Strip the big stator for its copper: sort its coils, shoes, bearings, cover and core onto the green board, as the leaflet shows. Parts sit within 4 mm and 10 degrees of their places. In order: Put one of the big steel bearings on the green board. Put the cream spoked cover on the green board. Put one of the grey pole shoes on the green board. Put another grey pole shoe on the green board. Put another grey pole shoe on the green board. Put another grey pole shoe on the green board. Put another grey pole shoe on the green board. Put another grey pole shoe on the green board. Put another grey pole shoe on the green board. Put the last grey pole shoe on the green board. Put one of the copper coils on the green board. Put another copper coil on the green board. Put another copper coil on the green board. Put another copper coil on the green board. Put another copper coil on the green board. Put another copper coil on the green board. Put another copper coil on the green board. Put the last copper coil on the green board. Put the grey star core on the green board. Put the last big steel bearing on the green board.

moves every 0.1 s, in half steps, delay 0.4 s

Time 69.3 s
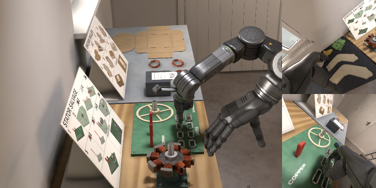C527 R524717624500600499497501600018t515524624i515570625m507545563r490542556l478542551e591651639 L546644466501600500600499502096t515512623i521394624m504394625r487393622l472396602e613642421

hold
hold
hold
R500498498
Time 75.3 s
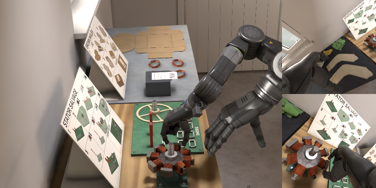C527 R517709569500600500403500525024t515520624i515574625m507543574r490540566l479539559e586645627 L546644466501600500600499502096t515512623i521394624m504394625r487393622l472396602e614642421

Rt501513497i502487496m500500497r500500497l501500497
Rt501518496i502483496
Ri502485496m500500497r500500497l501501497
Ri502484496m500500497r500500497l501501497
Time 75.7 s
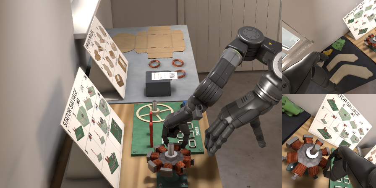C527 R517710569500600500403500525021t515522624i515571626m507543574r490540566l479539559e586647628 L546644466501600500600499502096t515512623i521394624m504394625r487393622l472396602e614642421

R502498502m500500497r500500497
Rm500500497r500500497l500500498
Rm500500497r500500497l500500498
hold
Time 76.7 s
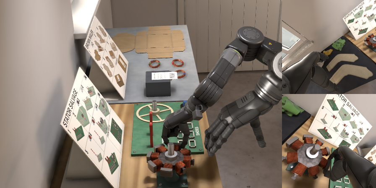C527 R517710569500600500403500525018t515523624i515569625m507544566r490540558l479540552e586647628 L546644466501600500600499502096t515512623i521394624m504394625r487393622l472396602e614642421

R525498492500536500500r500501499
R525498490500538500500
R523498488500540500500
R521498488500540500500
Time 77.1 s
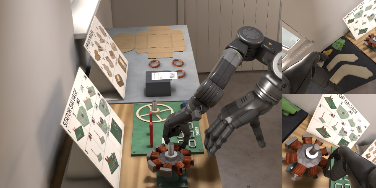C527 R518711569500600500405500533018t515524624i515569625m507544563r490541557l478541551e585646626 L546644466501600500600499502096t515512623i521394624m504394625r487393622l472396602e614642421

R521498486500538500500t500516496r500501499
R521498484500538500500
R519498483500538500500
R519498483500538500500
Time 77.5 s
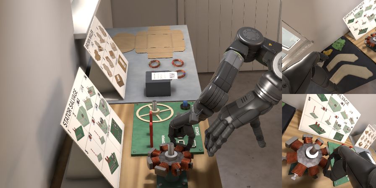C527 R522710567500600500416500555018t516524624i515569625m507545563r490542556l478542551e584645620 L546644466501600500600499502096t515512623i521394624m504394625r487393622l472396602e614642421

R515498483500536500500
R513498485500532500500e491502459
R511494489500522500500e495498467
R506486494500512500500
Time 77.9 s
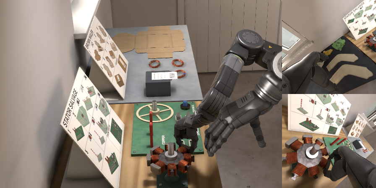C527 R526710564499600500433500574018t515524624i515569625m507545563r490543556l478542551e581645613 L546644466501600500600499502096t515512623i521394624m504394625r487393622l472396602e614642421

R504476500
R502466502
R502464502
R502466502
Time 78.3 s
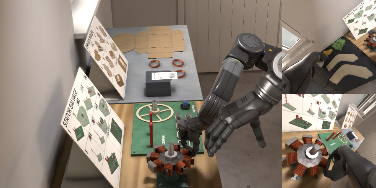C527 R528710561499600500450500587018t515524624i515569625m507545563r490543556l478542551e580645606 L546644466501600500600499502096t515512623i521394624m504394625r487393622l472396602e613642421

R502472504
R501478510
R504484528500502500500
R508490555500504500500
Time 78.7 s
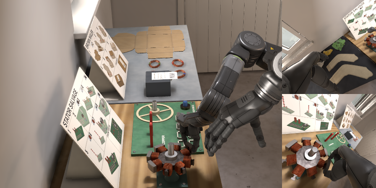C527 R528705561499600500452500588018t514524624i515569625m507545563r490543556l478542551e581642605 L546644466501600500600499502096t515512623i521394624m504394625r487393622l472396602e613642421

R509498585500510500500
R512510605500518500500
R512522619500524500500
R512530621500528500500t502517496
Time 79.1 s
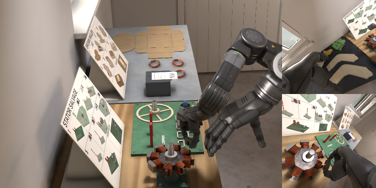C527 R528702561500600500452500588018t514524624i515569625m507545563r490543556l478542551e582641607 L546644466501600500600499502096t515512623i521394624m504394625r487393622l472396602e613642421

R512534621500530500500
R514534620500530500500e527520568
R515534618500528498500e529516563
R515534618500528500500
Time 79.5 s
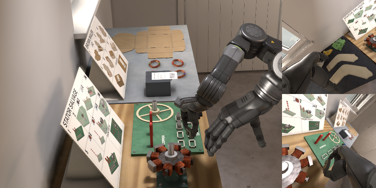C527 R530703580500600500461500592018t514524624i515569625m507545563r490543556l478542551e585641621 L546644466501600500600499502096t515512623i521394624m504394625r487393622l472396602e613642421

R513534615500528500500
R511538611500528500500
R509534593500524500500
R507530567502518500500
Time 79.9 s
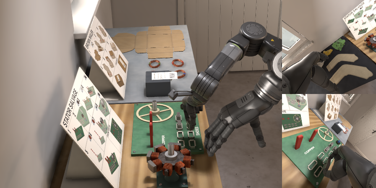C527 R532709601500600500477500597018t515524624i515569625m507545563r490543556l478542551e590645635 L546644466501600500600499502096t515512623i521394624m504394625r487393622l472396602e614642421

R503518536502510500500
hold
R502498502
hold
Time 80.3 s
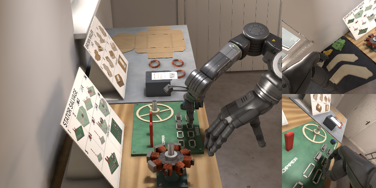C527 R534717622500600499495501600018t515524624i515569625m507545563r490543556l478542551e596650645 L546644466501600500600499502096t515512623i521394624m504394625r487393622l472396602e614642421

hold
R502500500
R502504500
R502510500498500500500
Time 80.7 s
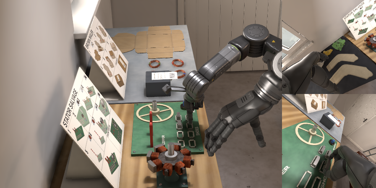C527 R534720629500600500502500600018t515524624i515569625m507545563r490543556l478542551e597652647 L546644466501600500600499502096t515512623i521394624m504394625r487393622l472396602e614642421

R502514500
R502516500
R502518500
R502514500
R502508500
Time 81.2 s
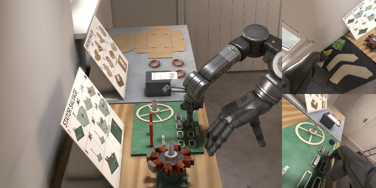C527 R534721629500600500502500600018t515524624i515569625m507545563r490543556l478542551e597652647 L546644466501600500600499502096t515512623i521394624m504394625r487393622l472396602e614642421

R502502500
hold
hold
R502500500t501509498i501492498
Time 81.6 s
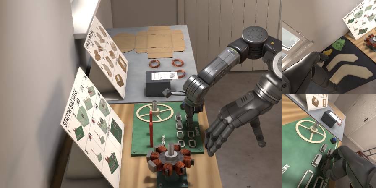C527 R534725629500600499502501600018t515524624i515569625m507545563r490543556l478542551e596654647 L546644466501600500600499502096t515512623i521394624m504394625r487393622l472396602e614642421

Rt499500500i500499500
Rt500499500i500501500
R502500500t500498500i500502500
Rt500498500i500502500
R502498500t500498500i500503500
R502490500t500497500i500503500
R502480500t500498500
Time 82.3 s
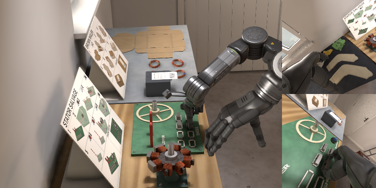C527 R534726629500600499502501600021t515522624i515571625m507545563r490543556l478542551e596654647 L546644466501600500600499502096t515512623i521394624m504394625r487393622l472396602e614642421

R502464500m500499503r500499502l500499501
R500454498i500501500m500499506r500497503l501497503
R497460486500492500500r500498506l500498505
R492474469500480500500m499500506r500499504
R485476439500462500500m499500506r500500503l500500502e490478479
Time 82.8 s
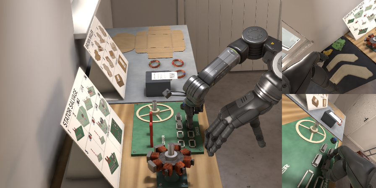C527 R534724629500600499502501600026t515519624i515574625m507545563r490543556l478542551e596654647 L546644466501600500600499502096t515512623i521394624m504394625r487393622l472396602e614642421

R477470414500446500500r500500502l500501503
R472464395500434500500r500500502
R471462391500428502500r500500502
R471462389500426502500r500500502l501500501
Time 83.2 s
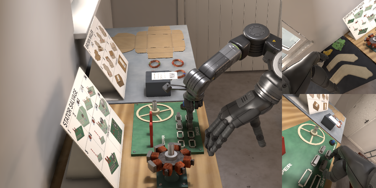C527 R534718627500600499496501600026t515519624i515575625m507544569r490540561l478539555e597651646 L546644466501600500600499502096t515512623i521394624m504394625r487393622l472396602e614642421

R469462389500428502500r500500502
R469464387500428500500r500500502
R469468389500428500500l500499501e483486463
R471476391498430502500
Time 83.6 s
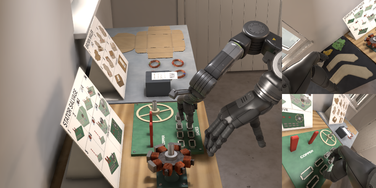C527 R528712608501600500457501590026t515519624i515576625m506543574r490540563l478540558e594646640 L546644466501600500600499502096t515512623i521394624m504394625r487393622l472396602e614642421

R472486397498434502500
R478494420498450502500
R486500447500466502500
R494500475498484502500
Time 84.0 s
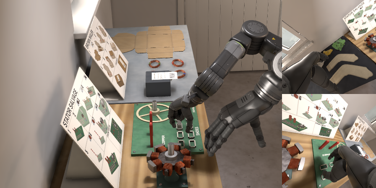C527 R522706587501600501420500560026t515519624i515576625m506543574r490540566l479540559e590643633 L546644466501600500600499502096t515512623i521394624m504394625r487393622l472396602e613642421

R499500492498492500500
hold
hold
hold
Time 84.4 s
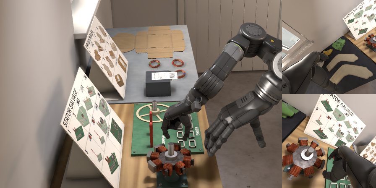C527 R517704570500600500404500529026t515519624i515576625m506543574r490540566l478539559e587644628 L546644466501600500600499502096t515512623i521394624m504394625r487393622l472396602e613642421

hold
R502504502500502500500
R502510502
R502520502
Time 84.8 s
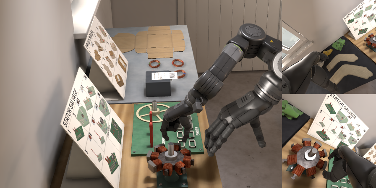C527 R517704569500600500403500526026t515519624i515576625m506543574r490540566l478539559e587644628 L546644466501600500600499502096t515512623i521394624m504394625r487393622l472396602e613642421

R502526502t500503500i500497500
R504526502t500505500i500495500
R504520502
R502510500t500504500i500495500
Rt500504500i500495500
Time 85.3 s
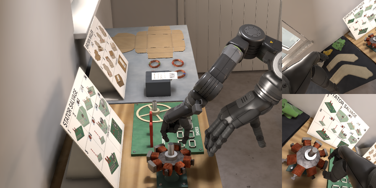C527 R517706569500600500404500526026t515519624i515576625m506543574r490540566l478539559e587645628 L546644466501600500600499502096t515512623i521394624m504394625r487393622l472396602e613642421

Ri501496499
Rt501510498i501490498m500500498r500501498l501500498
Rt502516496i502484496m500500497r500500497
R504498500500504500500t502517496i502484496l501501497
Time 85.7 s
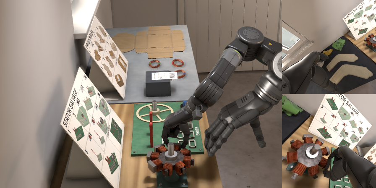C527 R517711569500600500404500526020t515523624i515572625m506543574r490540566l478539559e586647628 L546644466501600500600499502096t515512623i521394624m504394625r487393622l472396602e613642421

R510496499500512500500t502518496i502483496m500500497r500500497
R516496497500524500500m500500497r500500497l501500498
R521498494500532502500m500500497r500500497l500500498
R523498492500536500500t502516496i502481495m500500497r500500497l500500498
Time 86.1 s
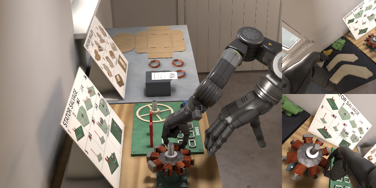C527 R517711569500600500404500526018t515524624i515570625m506543572r490541564l479539558e586647628 L546644466501600500600499502096t515512623i521394624m504394625r487393622l472396602e613642421

R525498490500538500500
R523498488500538500500m500500497r500501497l500501498
R521498488500538500500
R521498486500538500500m500501497l500501498e488494455
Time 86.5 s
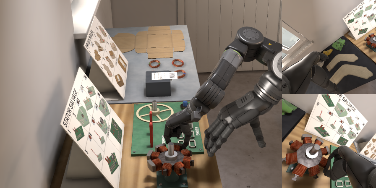C527 R519711569500600500408500539017t515526624i515571626m506543568r490540561l479540555e585646625 L546644466501600500600499502096t515512623i521394624m504394625r487393622l472396602e613642421

R521498484500538500500r499501498e488496453
R519498483500538500500e490496455
R517498483500538498500
R515498483500536498500t501516495m500501499r500502499l500501499
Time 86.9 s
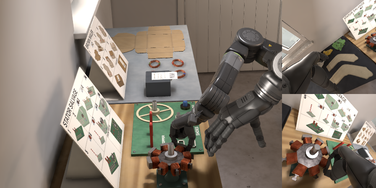C527 R523711566499600500420500561017t515525624i515571625m506543565r490541558l479541553e583645619 L546644466501600500600499502096t515512623i521394624m504394625r487393622l472396602e613642421

R511496485500530500500
R509494489500522500500
R506486496500512500500
R504476498
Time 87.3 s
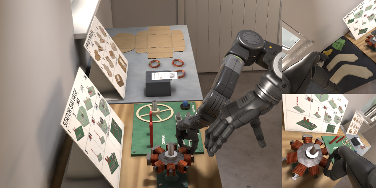C527 R526711563500600500438500579017t515525624i514571625m506544563r490542556l478541552e581644610 L546644466501600500600499502096t515512623i521394624m504394625r487393622l472396602e613642421

R502466502
R502464502
R502466502
R502474504
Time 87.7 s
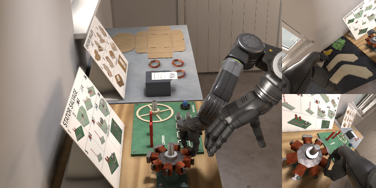C527 R528710561500600500452500588018t515525624i514571625m506545562r490543556l478542551e580645605 L546644466501600500600499502096t515512623i521394624m504394625r487393622l472396602e613642421

R501478510
R500484526500502500500
R498488552500506500500
R496500580500514500500
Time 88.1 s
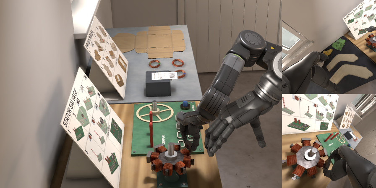C527 R528704560500600500452500588018t515525624i514570625m506545562r490543556l478542551e581642605 L546644466501600500600499502096t515512623i521394624m504394625r487393622l472396602e613642421

R494516600500524500500t500516496
R493530610500530500500
R493540614500534500500
R493544612500534500500
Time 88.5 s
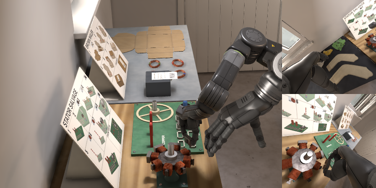C527 R528701565500600500453500588018t515525624i514570625m506545562r490543556l478542551e582641608 L546644466501600500600499502096t515512623i521394624m504394625r487393622l472396602e613642421

R493544612500536500500
R493546608500534502500
R494546604500534502500
R497542584500528500500e506524527
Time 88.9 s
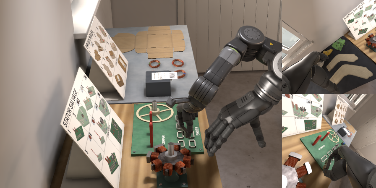C527 R526706585500600500469500595018t514525624i514570625m506545562r490543556l478542551e584644620 L546644466501600500600499502096t515512623i521394624m504394625r487393622l472396602e613642421

R499532560500520500500
R501518534502512500500
R501508514
R502498504
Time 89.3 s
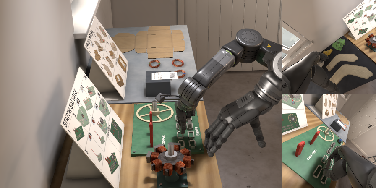C527 R524716605500600499492501600018t514525624i514570625m506545562r490543556l478542551e586650630 L546644466501600500600499502096t515512623i521394624m504394625r487393622l472396602e613642421

hold
hold
R502500500
R502504498
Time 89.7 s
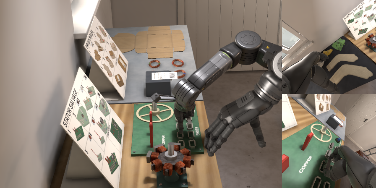C527 R524720614500600500502500600018t514525624i514570625m506545562r490543556l478542551e586652632 L546644466501600500600499502096t515512623i521394624m504394625r487393622l472396602e613642421

R502510498
R502512498500502502500
R502516500
R502516500
R502514500
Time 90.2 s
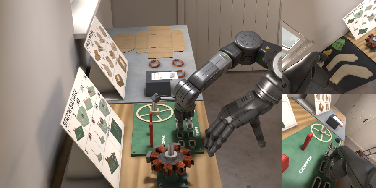C527 R524721614500600500502500600018t514525624i514570625m506545562r490543556l478542551e586653632 L546644466501600500600499502096t515512623i521394624m504394625r487393622l472396602e613642421

R502508500
hold
hold
hold
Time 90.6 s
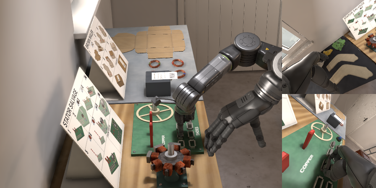C527 R524724613499600500503500600018t514525624i514570625m506545562r490543556l478542551e586654632 L546644466501600500600499502096t515512623i521394624m504394625r487393622l472396602e613642421

R502500500t501508498i502491498
Rt501500500i500499500
Rt500499500i500501500
R500500502t500499500i500502500
Rt500499500i500503500
R502498502t500498500i500503500
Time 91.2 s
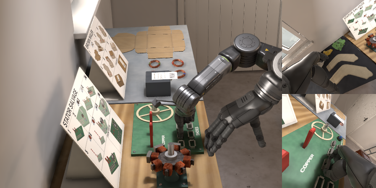C527 R524725613499600500503500600018t514525624i515570625m506545562r490543556l478542551e585655632 L546644466501600500600499502096t515512623i521394624m504394625r487393622l472396602e613642421

R502490500t500497500i500504500
R502480500
R502464500i500501500m500499503r500499502l500499501
R502454500500498500500m500498507r500496504l501497503
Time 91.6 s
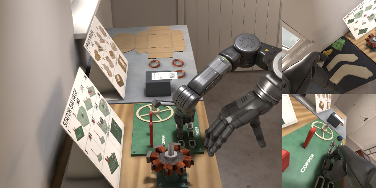C527 R524726613499600500503500600022t514522624i515572625m506545562r490543556l478542551e585655632 L546644466501600500600499502096t515512623i521394624m504394625r487393622l472396602e613642421

R501460490500490500500t501499500m500499508r500499505l500499504
R500474478500480500500m500499507r500499503l500499503
R495476457500462500500m500500505r500500506l501499506
R491470439500446500500m500500502
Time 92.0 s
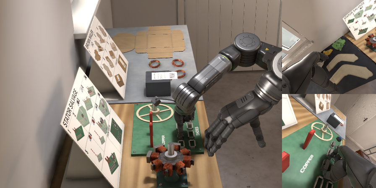C527 R524723613499600500503500600026t514519624i515576625m506545563r490543556l478542551e586654632 L546644466501600500600499502096t515512623i521394624m504394625r487393622l472396602e613642421

R490462425500434500500m500500502r500500504
R490458419500428500500r500500502
R490458419500426500500
R488458419500426500500e507472491
